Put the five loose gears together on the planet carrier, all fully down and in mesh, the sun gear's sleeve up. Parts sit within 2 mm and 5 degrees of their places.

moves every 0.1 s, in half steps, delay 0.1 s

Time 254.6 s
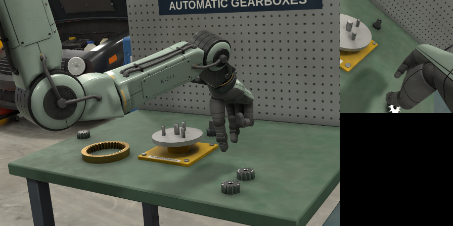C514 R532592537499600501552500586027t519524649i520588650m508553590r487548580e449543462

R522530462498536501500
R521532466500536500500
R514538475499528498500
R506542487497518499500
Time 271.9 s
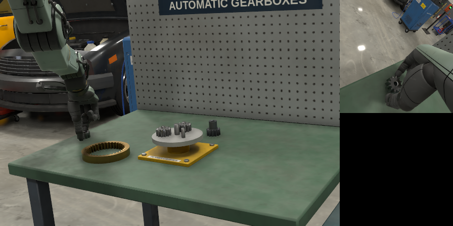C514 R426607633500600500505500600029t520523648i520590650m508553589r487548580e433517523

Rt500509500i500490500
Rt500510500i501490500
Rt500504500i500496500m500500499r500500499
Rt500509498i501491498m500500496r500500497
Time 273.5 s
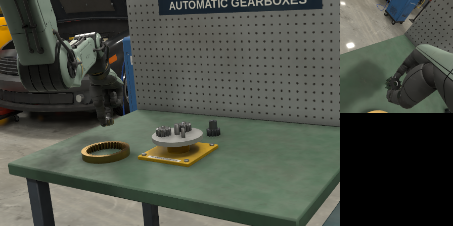C514 R452591612500600501523499597018t520531648i520582650m508554576r487550568e442536494

R583474436497514499500
R583476436497514499500
R583478436500512500500
R582480434500512500500
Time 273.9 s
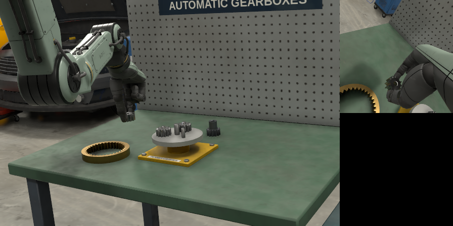C514 R470586597500600501533499594018t520531648i520582650m508554576r487552568e445539483

R584482434497514499500
R584484435497514499500
R581488439497514499500
R580492439497514499500
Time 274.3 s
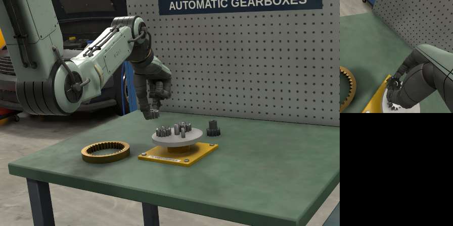C514 R488582583500600500542500591018t520531648i520582650m508554576r487552568e447541475

R571500445500514500500
R559508454500514500500
R541516467499512498500
R520522484499508498500
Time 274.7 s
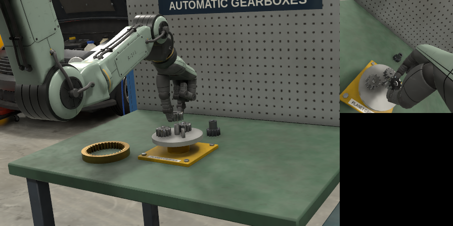C514 R503582571499600501552500586018t520531648i520582650m508554576r487552568e447542471

R505518496499506498500
R500508500
hold
hold
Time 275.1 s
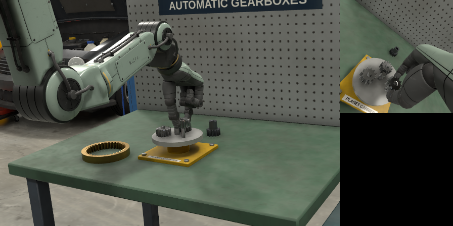C514 R504586570500600500555500584018t520531648i520582650m508554576r487552568e447542470

hold
R500502500500502500500
R500508500498506501500
R500512500
R500516500500502500500
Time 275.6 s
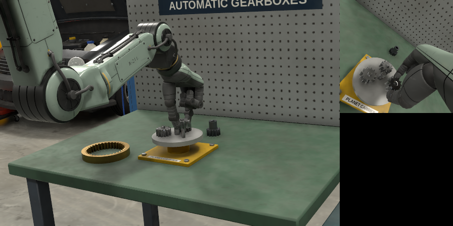C514 R504587570500600500556500583018t520531648i520582650m508554576r487552568e447542470

R500524500
R500528500
R500522500
R500514500
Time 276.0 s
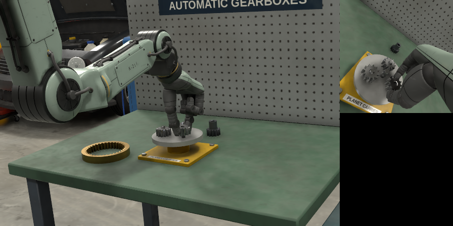C514 R504592570500600500557501582018t520531648i520581650m508554576r487552568e447542470

hold
hold
R500502500t502513497i502488497
Rt500504499i500496499
Rt500499500i500501500
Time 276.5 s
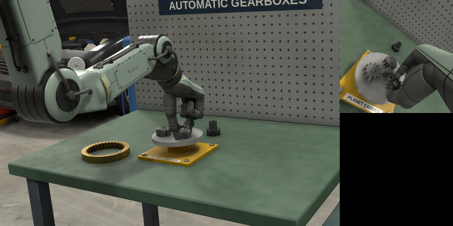C514 R504593570500600500557500582019t520530648i520582650m508554576r487552568e446542470

hold
Rt500499500
Rt500499500i500501500
Rt500497500i500502500
Ri499503500
hold
Rt501500500i500501500
R500496500t500501500i500499500
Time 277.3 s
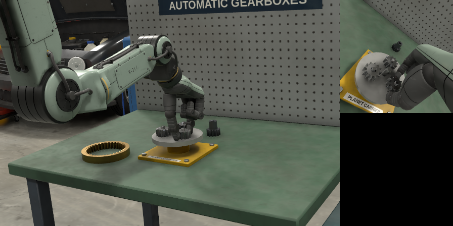C514 R504594570500600500557500582024t519526648i519586650m508554576r487552568e446542470

R500480500
R501460504m500499505r500498505
R512450525500498500500m500500507r500497508
R526454552m500500507r500497508
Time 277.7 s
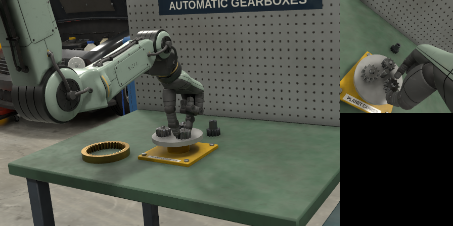C514 R505588571500600500557500582023t520527648i520585650m508553579r487551570e448541472

R537476574500496500500i500501500m500500507r500499506
R543496584500496500500m500499506r500500504
R544510588r500500503
R544516586500498500500
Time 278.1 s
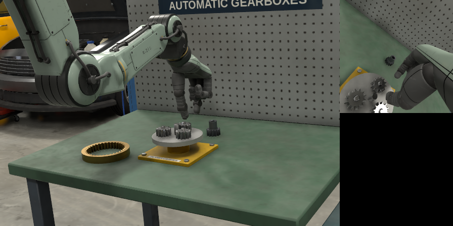C514 R512583585500600500555500584023t520527648i520586650m508553586r487549577e455537484

R538522577502496499500m499500502
R535524570r500500501
R532526561502498499500
R526524552502498499500
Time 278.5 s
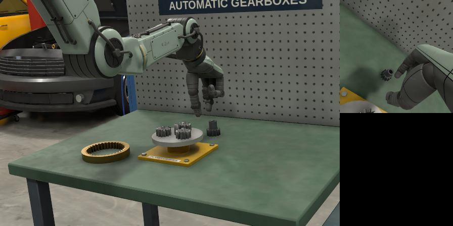C514 R522588604499600499553501585023t520527648i520586650m508552589r487549579e467525505

R522526545501498497500
R517532538
R512540525502498499500
R508544514
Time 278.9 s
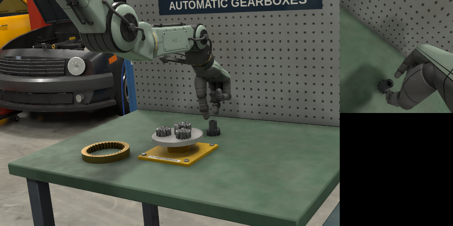C514 R526594613500600499552501585023t520527648i520586650m508552590r487549580e472518513

R504536505
R500524500
hold
R497502499
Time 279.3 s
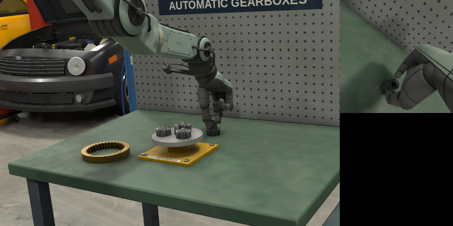C514 R527602615500600500551501586023t520527648i520586650m508552590r487549580e475512518

hold
hold
Rt500502500i500497500
Rt500505500i501494500
Rt500508500i501490500
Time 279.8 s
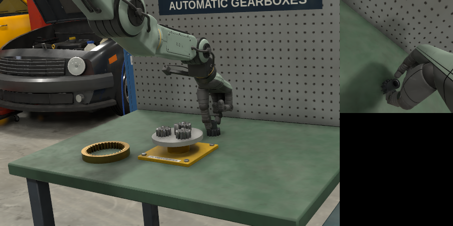C514 R527602615500600500551500586021t520528648i520585650m508552590r487549580e475512518

Rt500510500i501489500
Rt500509500i500495500
Rt500502500i500495500
Rt500501499i500495498m500500499r500500499
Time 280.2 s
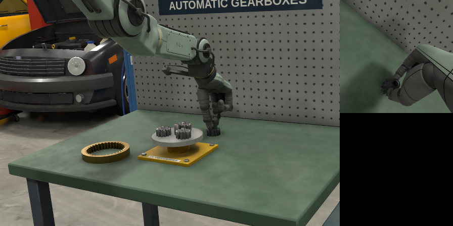C514 R527602615500600500551500586008t520537649i521576650m508552590r487549580e475512518

Rt501507497i502488496m500500497r500500497
Rt501515495i503483494m500500496r500500496
Rt502516495m500500496
R500490500m500500496r500500497
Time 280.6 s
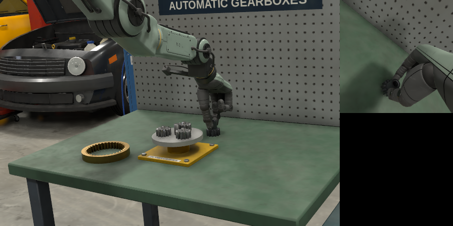C514 R527602615500600500551500586007t520536648i521573649m508552587r487549577e475512518

R499472498500496500500t502516496m500500496r500500497
R495456493m500500496r500500497
R488452481500496500500m500500496r500500497
R481454473500494500500m500500496r500501497
